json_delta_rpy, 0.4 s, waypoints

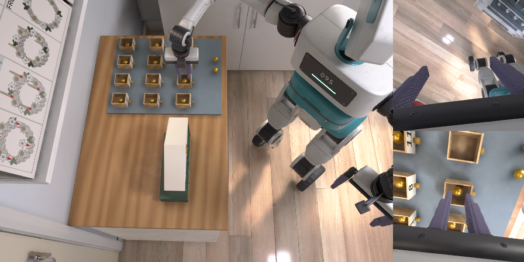R 378 -466 925, 0 0 -100, -74 67 0, 27. L 377 315 1184, 0 0 -100, 0 -100 0, 128. Base. Camera 801 175 2126, -23 -31 -92, -76 65 -3

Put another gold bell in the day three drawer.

{"right": {"position": {"x": -136.5, "y": 43.3, "z": -3.2}, "grip": 0.31}, "left": {"position": {"x": -0.1, "y": 0.0, "z": 0.0}}}
